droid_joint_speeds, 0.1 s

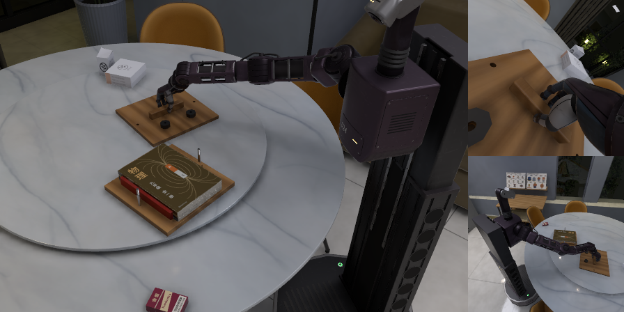R joints 45 54 -33 39 37 -52 43, 506 -615 32, 0 0 -100, 53 -85 0, 16, tips 16 23 104, 25 53 105, 3 50 105, -11 48 102, -23 49 92. Torso joints 659. Base. Camera 696 871 1020, -22 -74 -63, -96 28 2

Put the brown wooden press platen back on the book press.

[0.02, 0.14, 0.04, 0.27, 0.03, -0.23, 0.03, 0.99, -0.009, 0.013, -0.003, 0.000, 0.000, 0.000, 0.000, 0.000, 0.000, 0.000, 0.000, 0.000, 0.000, 0.000, 0.000, 0.000, 0.000, 0.000, 0.00]
